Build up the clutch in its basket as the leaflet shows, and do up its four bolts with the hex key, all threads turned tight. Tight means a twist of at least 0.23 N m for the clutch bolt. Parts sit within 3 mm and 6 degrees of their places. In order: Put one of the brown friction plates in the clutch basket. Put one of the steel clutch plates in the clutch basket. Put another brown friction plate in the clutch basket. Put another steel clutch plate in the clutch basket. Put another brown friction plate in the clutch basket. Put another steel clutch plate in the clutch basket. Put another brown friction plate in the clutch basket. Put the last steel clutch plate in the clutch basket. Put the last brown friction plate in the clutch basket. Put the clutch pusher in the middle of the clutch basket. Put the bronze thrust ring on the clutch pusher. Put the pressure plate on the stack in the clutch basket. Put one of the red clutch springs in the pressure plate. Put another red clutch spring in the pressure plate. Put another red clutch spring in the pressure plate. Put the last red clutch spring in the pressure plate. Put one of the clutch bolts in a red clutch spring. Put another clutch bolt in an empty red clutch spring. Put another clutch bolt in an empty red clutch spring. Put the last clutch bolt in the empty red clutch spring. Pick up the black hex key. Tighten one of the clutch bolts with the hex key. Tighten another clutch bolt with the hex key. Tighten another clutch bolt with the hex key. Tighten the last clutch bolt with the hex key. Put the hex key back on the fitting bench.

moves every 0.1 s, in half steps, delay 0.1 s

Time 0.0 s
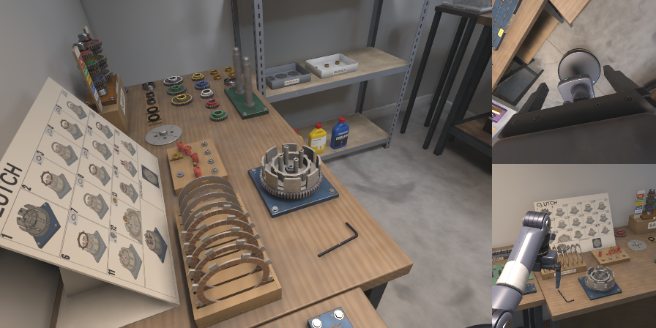C539 R591550310501600500517500598110e668518285

hold
B501498501
B504492505
B508484510
B512477515
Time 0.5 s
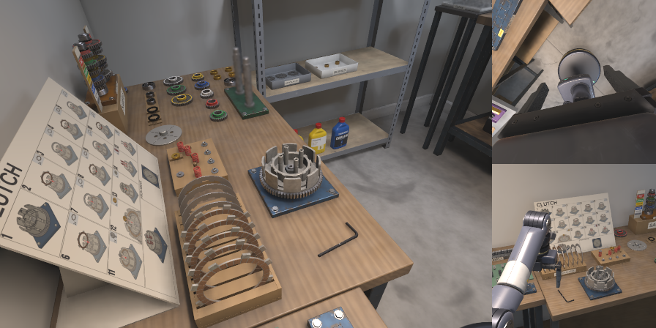C539 R590550311501600500516500599110e667518289

B516469520
R499500503 B520463525
B523457528
B526452532
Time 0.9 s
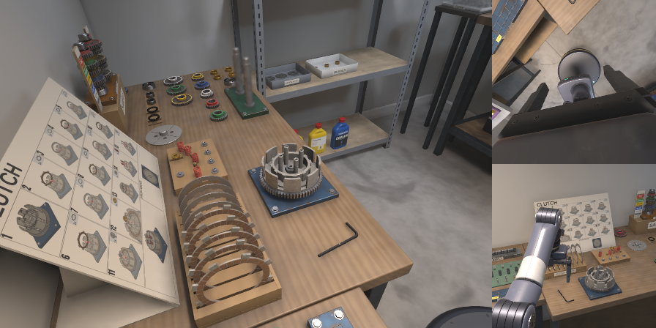C539 R582550321501600500509500600110e660518304

B528447535
B531443537
B532441539
B533439541
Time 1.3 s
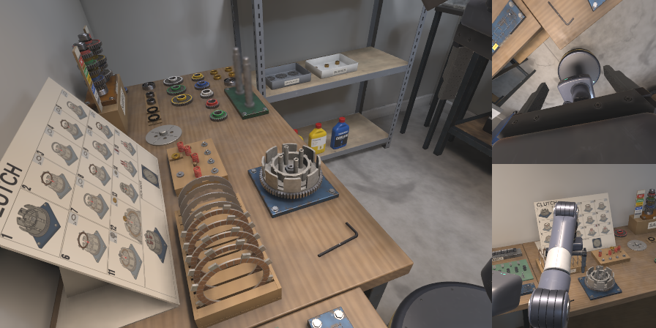C539 R569550336501600500498500600110e649518327

B534438541
B534439540
B533440540
B532442539
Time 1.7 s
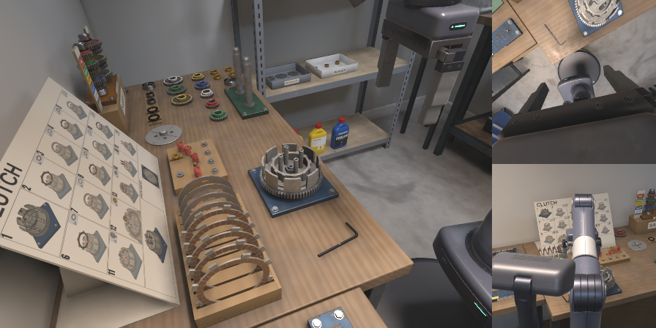C539 R553550349501600500485500599110e633518350

B530445537
B527449533
B525453530
B522459527
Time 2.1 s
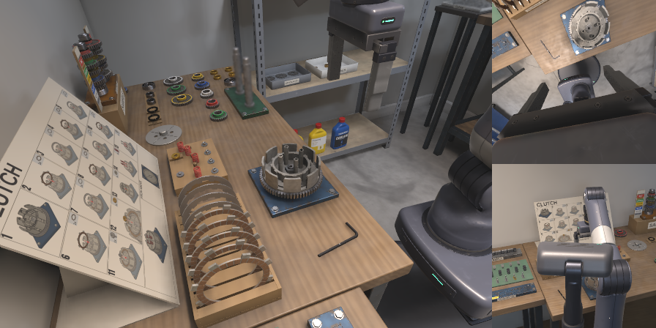C539 R538550359501600500475500597110e617518368

B518466523
B514473518
B511480514
B507487509
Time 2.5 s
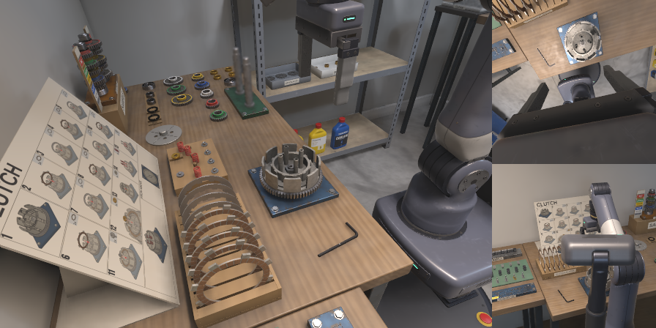C539 R529550364501600500470500595110e608518378

hold
hold
hold
hold
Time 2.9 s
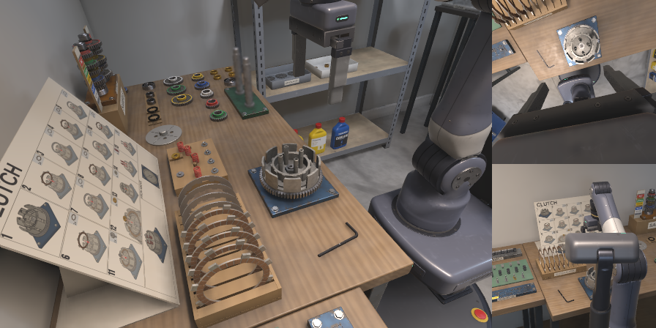C539 R529550364501600500469500595110e607518378

hold
R501496502
R501490502e500490500
R500478500e500476500
R500468500e500466500
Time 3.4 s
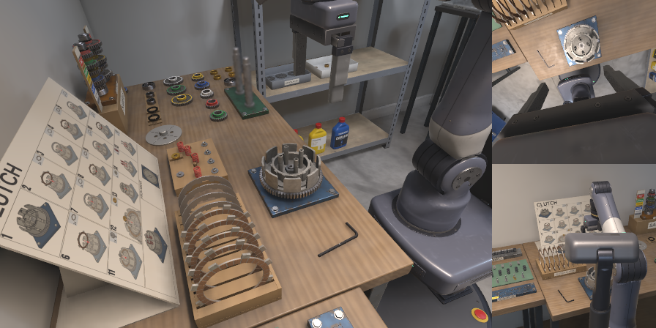C539 R529548364501600500469500595110e607516378

R500458500e500462500
R501448502e497460499
R501450502e497460499
R499456503e497460499
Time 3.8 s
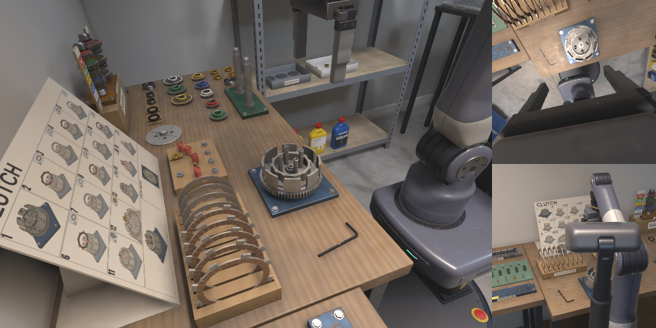C539 R529538364501600500469500595110e607508378

R498462501e500460500
R500460500e500458500
R500462500e503458501
R501460502e500458500
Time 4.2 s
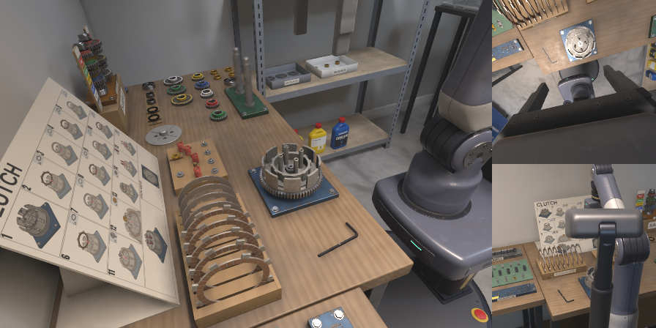C539 R528529364501600500469500595110e606499378

R501456502e500458500
R501456502e500458500
R500458500e500458500
R500460500e500458500
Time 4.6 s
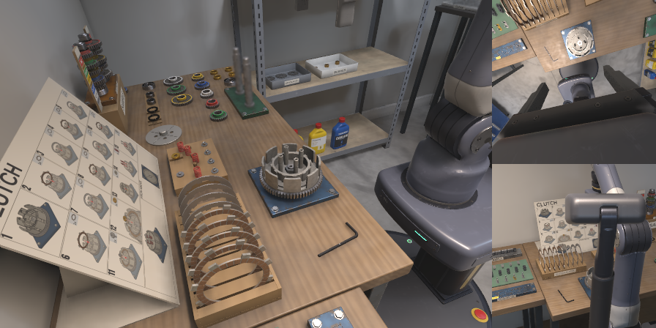C539 R528520364501600500469500595110e606489378

R500460500e500458500
R501458502e500458500
R501458502e500458500
R501458502e500458500
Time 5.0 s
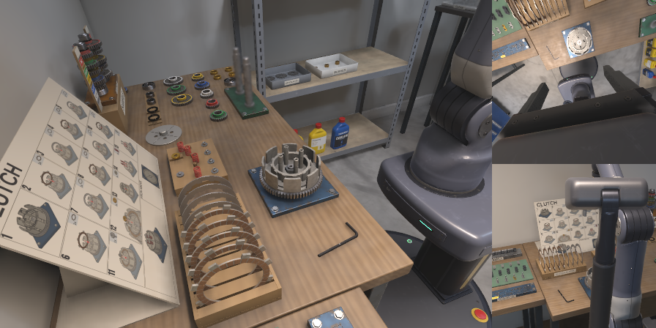C539 R528511364501600500469500595110e607480378

R500458500e500458500
R500462500e503458501
R501472502e506460501
R501484502e503474501
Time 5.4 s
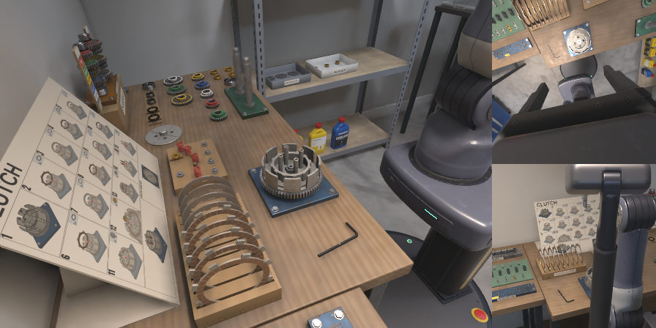C539 R528503364501600500469500595110e607471378

hold
hold
hold
hold
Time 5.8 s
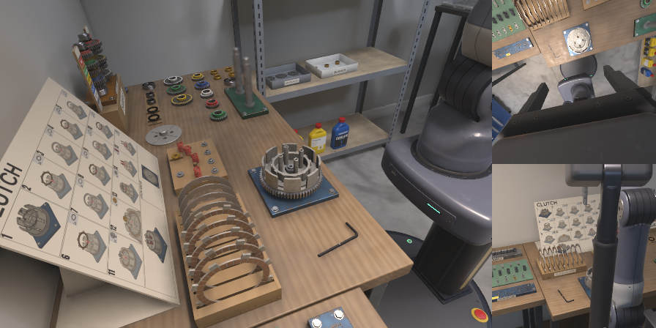C539 R528502364501600500469500595110e607470379

R497520507500500500460
R495544510500500500460
R491570513500500500460
R489592516500500500460
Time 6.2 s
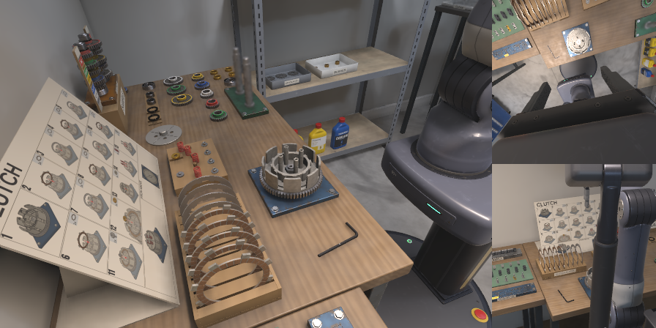C539 R528508365501600500469500595091e609470379

R487608520500500500460
R485612521499500503460
R487604520499498503463
R489592516
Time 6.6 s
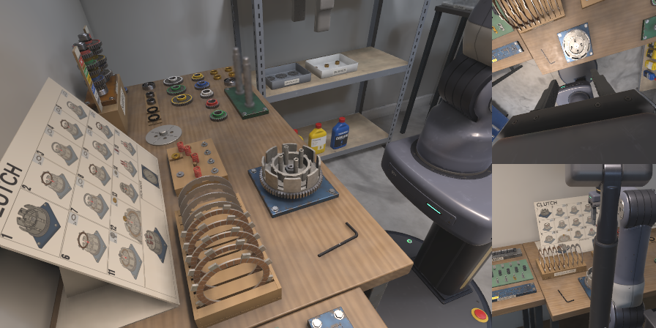C539 R525532369500600500469500595055e608470379

R491568513
R494544509
R498522504
R501506502
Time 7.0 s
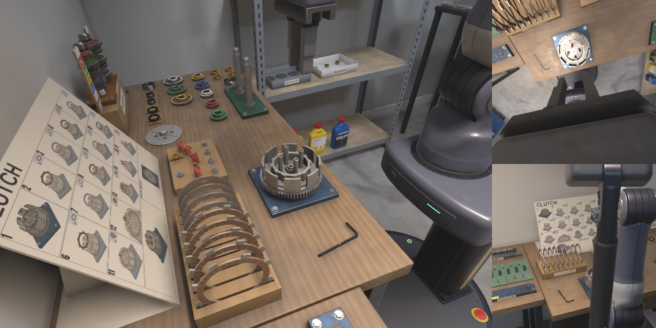C539 R523546372500600500468500595032e606470379

hold
hold
hold
hold
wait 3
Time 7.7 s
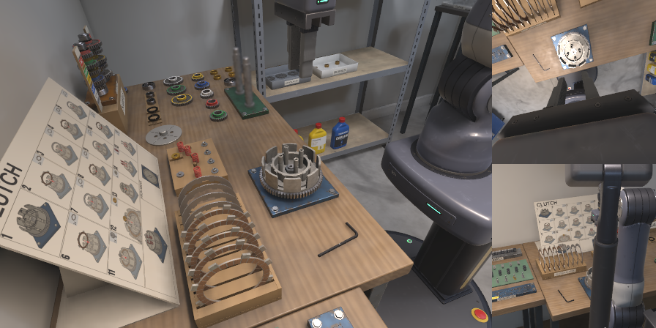C539 R523546372500600500468500595032e606470379

R491504482507492500500
R481510462513482499500
R472516444521474499500
R468520435525470498500
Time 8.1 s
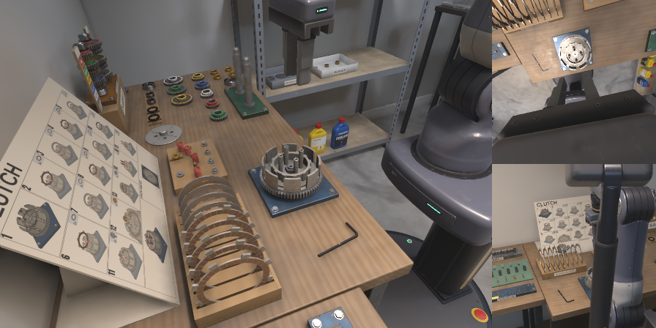C539 R519548364500600509457492590032e600471377

R464520428527466497500
R463518426527466497500
R463518426525466498500
R464518428525466498500
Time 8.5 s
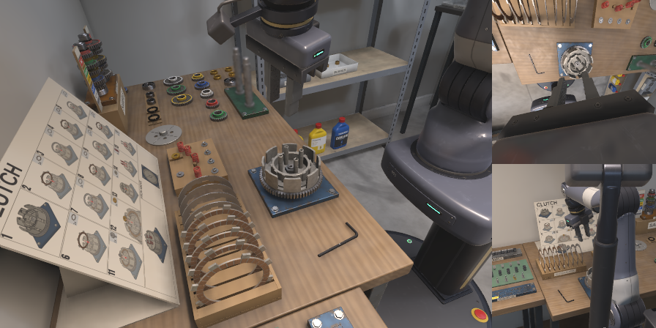C539 R511552348497596529436476573032e587474367

R462518429528466499500
R461518427526466500500
R463518426525464498500
R463520426527464497500
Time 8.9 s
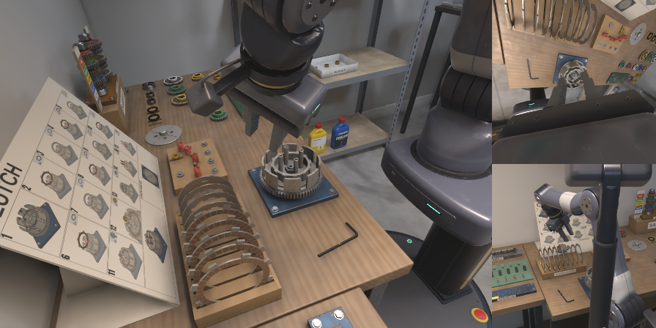C539 R503556332488588546420465548032e576481353

R461522427528466499500
R461526427526466500500
R460532426525466498500
R460538426525466498500
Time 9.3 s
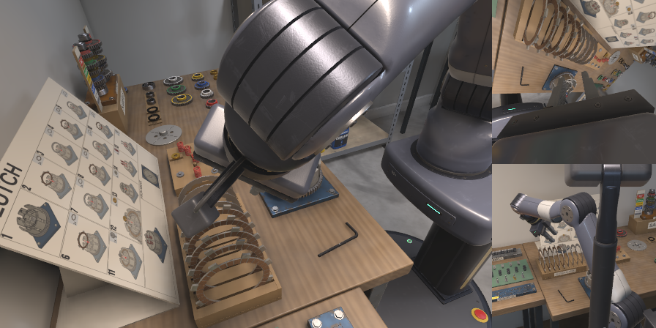C539 R494562315476578558410459518032e568493338

R460546426526466500500
R463552426526466500500
R463556426525466498500
R462558432525468498500
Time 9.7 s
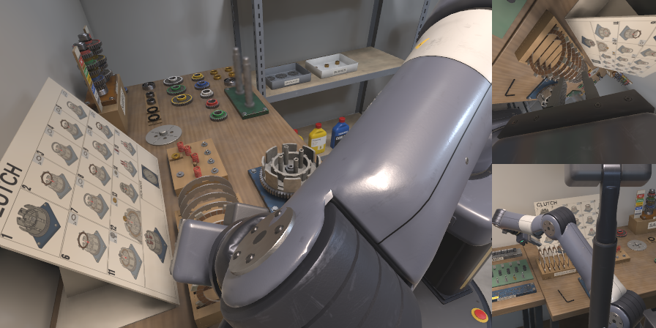C539 R486574299461566565409460486032e562510322

R470566455519476500500
R480572484510484501500
R489560502
R495544508
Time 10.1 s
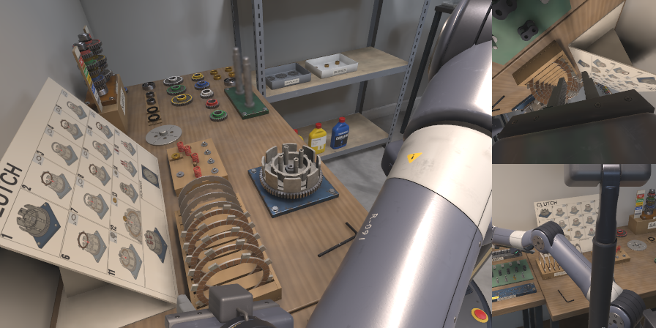C539 R481588292453560565412463471032e559523316

R498522508
hold
hold
hold
hold
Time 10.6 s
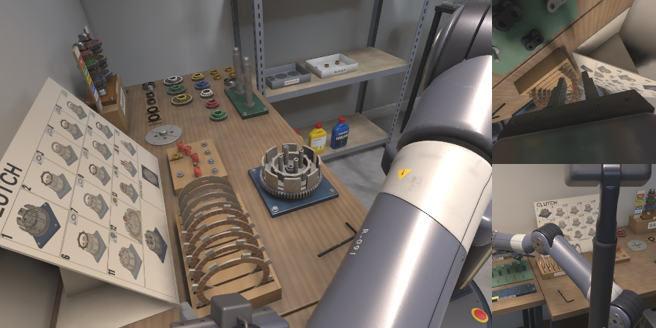C539 R481591293453560565412462471032e559524315

hold
R502496503
R503496505
hold
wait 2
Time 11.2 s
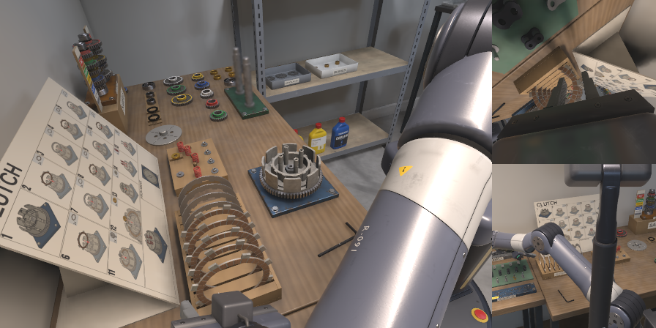C539 R481591294453560565412462471032e559523316

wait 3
R497500514501500502495
R493500526
R490500530
R493500526
R498498515
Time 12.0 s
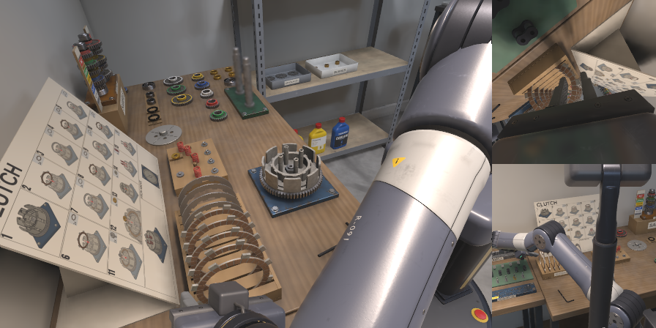C539 R479591298453559565412462471027e558521318

hold
hold
R501498502500500500473
hold
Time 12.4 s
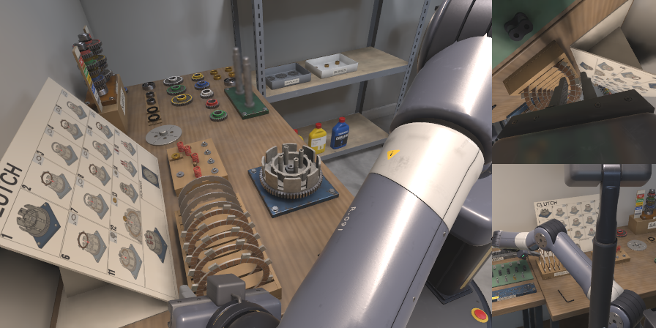C539 R479591299453559565412462471025e558521318

hold
R502498503
hold
hold
R501474502
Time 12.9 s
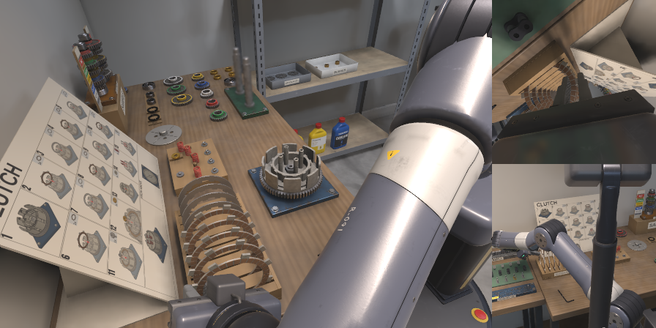C539 R479591299453559565412462471016e558520318

R502446503499500498500
R504428507490498495500
R506426510478496488500
R509426514468494482500
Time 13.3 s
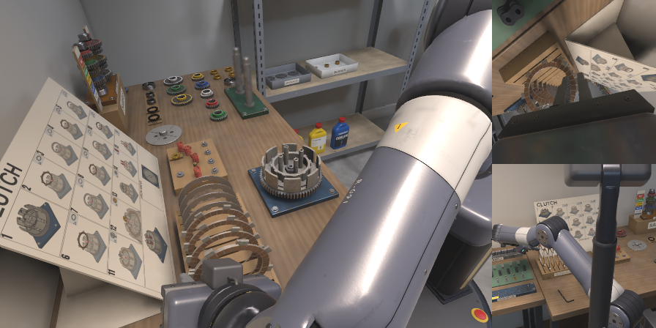C539 R479580299454564562411463472016e560511324

R511430517461492480500
R513438520459490476500
R516446525459490476500
R521460537459492476500
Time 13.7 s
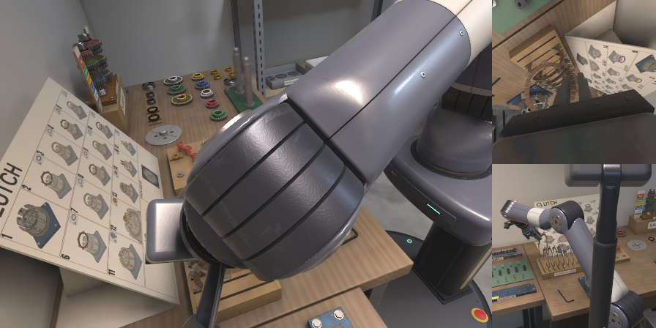C539 R481566303463585538408470476016e565495338

R525476551460492478500
R528500567460492478500
R535520582460490478500
R539532591462490477500
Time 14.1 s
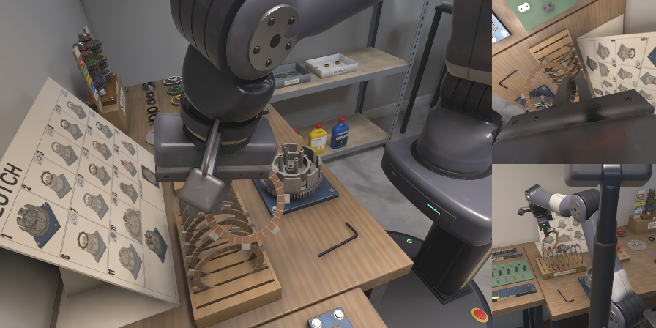C539 R487564314477597508405479478016e571483356

R541534595462492477500
R541536595462492477500
R540536593462490477500
R540534593462490477500
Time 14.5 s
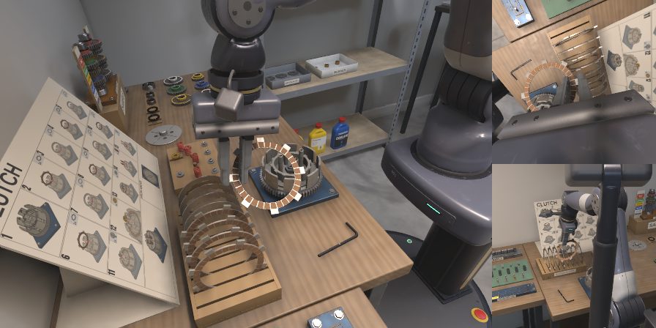C539 R495571335494597478404488476016e573479370

R540532593460492478500
R540532593462492477500
R539534591463490478500
R532536577468492482500
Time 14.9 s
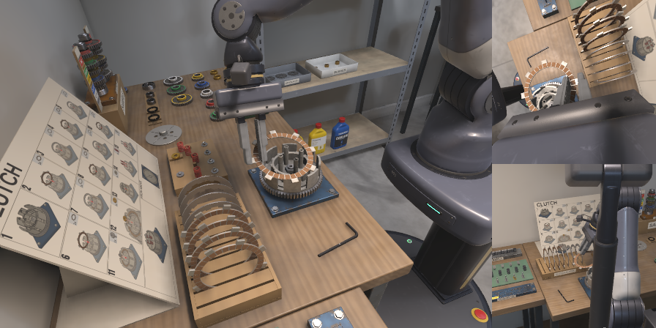C539 R504579355511586451404497472016e567482383

R526538559477494486500
R516542533487496491500
R506540510
R503524501
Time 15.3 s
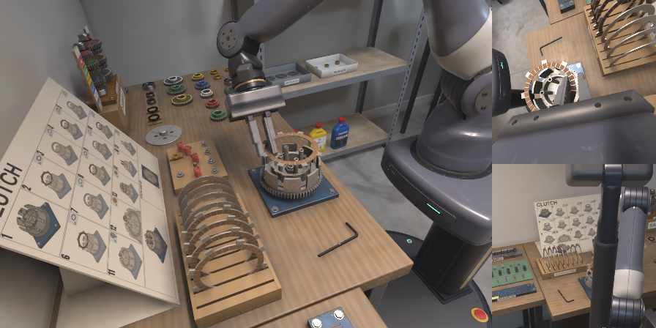C539 R508587365520576438405500469016e559488389

hold
R500500500
hold
hold
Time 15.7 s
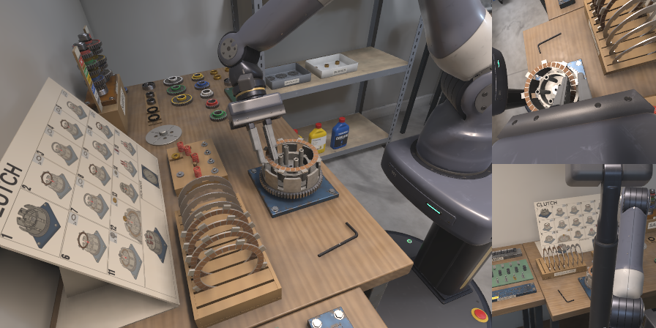C539 R508590365520576439405500469016e559488389

hold
hold
hold
R503498501
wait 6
R502500499
R501500497
hold
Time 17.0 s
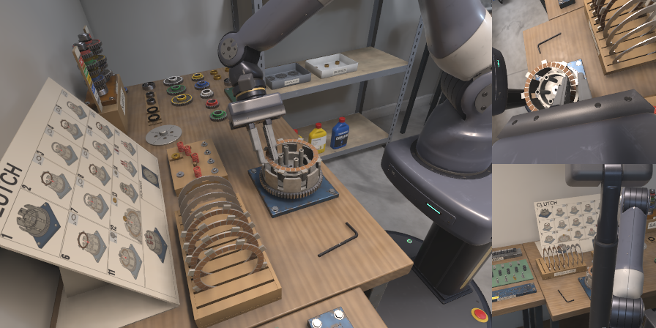C539 R508590365520577439405500469016e559488389

hold
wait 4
R501502502
R501506502
R501510502
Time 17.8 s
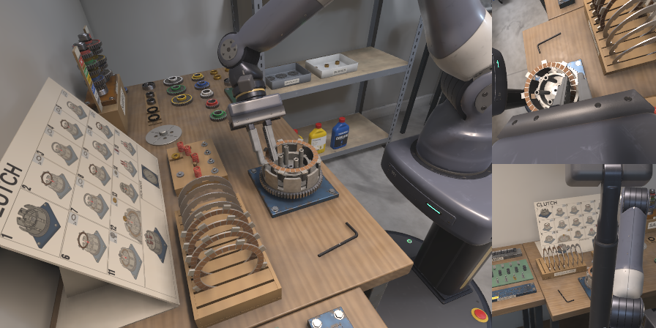C539 R508590365520577439405500469016e558488389

R501510502497500499500
R501508502
R501508502
R500508500
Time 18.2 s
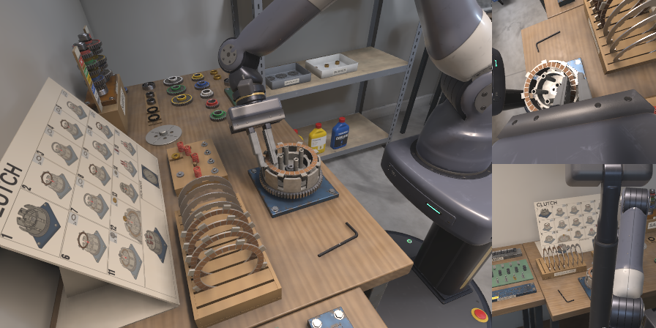C539 R508592365520576438405500469016e557490390

R502506499
hold
R503500501500500500510
R501500502500500500505
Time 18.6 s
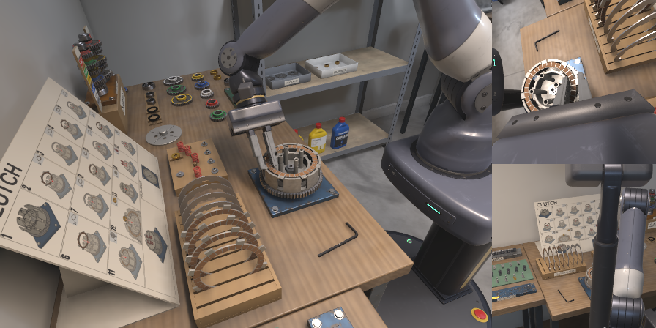C539 R508593365521576438405500469017e556490390

hold
R500498500
R502498499
hold
